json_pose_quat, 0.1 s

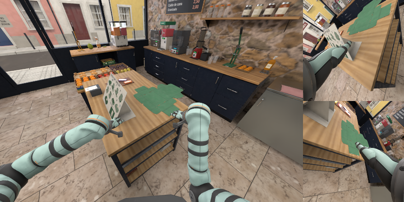R 427 -174 1074, 0 0 -100, 100 0 0, 25, tips 47 87 63, 22 121 81, 3 129 86. L 417 166 1048, 0 0 -100, -100 0 0, 25, tips 47 -87 62, 22 -121 81, 3 -129 86. Base. Camera 88 -3 1516, 78 -5 -62, -6 -100 0
{"right": {"position": [0.427, -0.174, 1.074], "rotation": [0.000, 0.707, 0.707, -0.001], "gripper": 0.025, "thumb": [0.047, 0.087, 0.063], "index": [0.022, 0.121, 0.081], "middle": [0.003, 0.129, 0.086]}, "left": {"position": [0.417, 0.166, 1.048], "rotation": [0.001, 0.707, -0.707, 0.000], "gripper": 0.025, "thumb": [0.047, -0.087, 0.062], "index": [0.022, -0.121, 0.081], "middle": [0.003, -0.129, 0.086]}, "base": [0.000, 0.000, 0.000]}

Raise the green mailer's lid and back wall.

{"right": {"position": [0.428, -0.174, 1.073], "thumb": [0.047, 0.088, 0.063], "index": [0.022, 0.120, 0.081]}, "left": {"position": [0.417, 0.166, 1.047], "thumb": [0.048, -0.087, 0.063], "index": [0.022, -0.120, 0.081], "middle": [0.003, -0.129, 0.085]}, "base": [0.023, -0.054, 0.067]}
